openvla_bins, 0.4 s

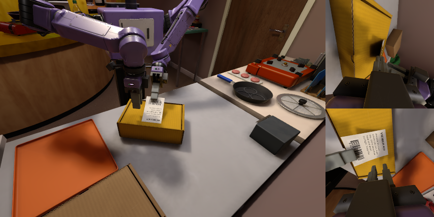R -96 -20 551, -4 78 62, -12 61 -78, 19. L -35 -46 607, -12 93 -34, -3 -34 -94, 0. Base. Camera 467, 4 -79 -62

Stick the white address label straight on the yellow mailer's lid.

155 157 146 128 128 128 51 128 139 143 128 128 128 0 128 128 128
